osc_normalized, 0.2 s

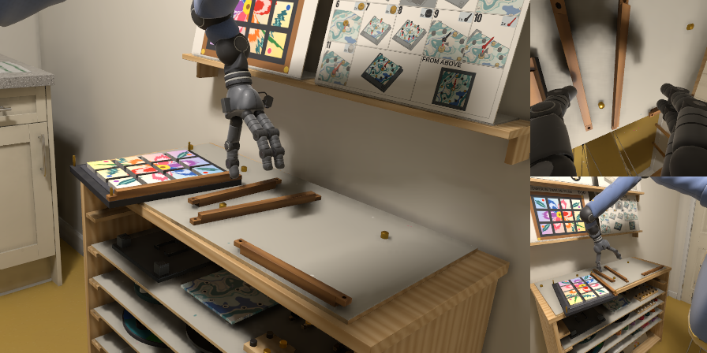R 749 -247 104, -17 -38 -91, -34 -84 42, 141, tips 0 -83 177, 15 81 179, -15 80 179. Base. Camera -245 -902 493, 80 50 -33, 55 -83 7

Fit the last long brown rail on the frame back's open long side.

[-0.008, -0.017, 0.002, 0.052, -0.024, 0.001, -0.66, 0.000, 0.030, -0.005, 0.000, -0.043, -0.004, 0.000, -0.045, -0.003, 0.000, 0.000, 0.000]
